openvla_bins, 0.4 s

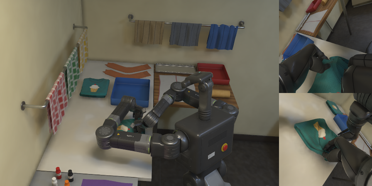R -8 253 1807, -5 82 57, -44 -53 72, 3, tips 16 48 122, 21 67 125, 4 65 125, -13 61 122, -27 63 110. L -5 178 1920, -6 84 54, -58 41 -71, 3, tips 15 -29 125, 20 -47 124, 4 -48 126, -13 -47 122, -28 -49 109. Base. Camera 1246, 4 -83 -55

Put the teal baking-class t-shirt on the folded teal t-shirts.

126 120 123 126 129 127 0 128 128 128 128 128 128 128 128 128 128 128 128 128 128 128 126 120 123 131 130 126 0 128 128 128 128 128 128 128 128 128 128 128 128 128 128 128 128 128 128
